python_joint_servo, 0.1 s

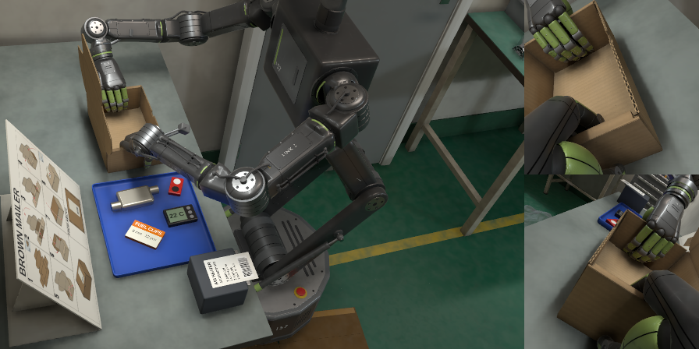R joints 41 33 -23 63 88 -102 -82, 471 -269 821, -15 20 -97, -8 97 21, 8, tips 15 39 122, 21 62 125, 4 62 125, -12 65 121, -28 74 109. L joints 68 24 -86 83 93 -52 -26, 453 -35 819, -14 2 -99, -18 98 4, 8, tips 13 -37 123, 21 -59 124, 4 -61 124, -12 -63 121, -28 -64 109. Torso joints 410. Base. Camera 776 1087 2112, -36 -58 -73, -92 34 19
right.servo_j([0.711, 0.579, -0.397, 1.105, 1.544, -1.776, -1.431])
right.gripper.move(0.008)
right.move_thumb(0.015, 0.039, 0.122)
right.move_index(0.021, 0.062, 0.125)
right.move_middle(0.004, 0.062, 0.125)
right.move_ring(-0.012, 0.065, 0.121)
right.move_little(-0.028, 0.074, 0.109)
left.servo_j([1.180, 0.419, -1.506, 1.454, 1.622, -0.908, -0.461])
left.gripper.move(0.008)
left.move_thumb(0.013, -0.037, 0.123)
left.move_index(0.021, -0.059, 0.124)
left.move_middle(0.004, -0.061, 0.124)
left.move_ring(-0.012, -0.063, 0.121)
left.move_little(-0.028, -0.064, 0.109)
torso.move(0.410)
base.move(0.000, 0.000, 0.000)

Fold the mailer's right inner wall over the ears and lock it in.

right.servo_j([0.715, 0.571, -0.396, 1.067, 1.548, -1.787, -1.405])
right.gripper.move(0.026)
right.move_thumb(0.015, 0.025, 0.124)
right.move_index(0.021, 0.072, 0.125)
right.move_middle(0.004, 0.071, 0.125)
right.move_ring(-0.012, 0.074, 0.121)
right.move_little(-0.028, 0.081, 0.109)
left.servo_j([1.177, 0.423, -1.507, 1.456, 1.622, -0.909, -0.450])
left.gripper.move(0.026)
left.move_thumb(0.014, -0.024, 0.124)
left.move_index(0.021, -0.070, 0.125)
left.move_middle(0.004, -0.073, 0.125)
left.move_ring(-0.012, -0.073, 0.121)
left.move_little(-0.027, -0.073, 0.109)
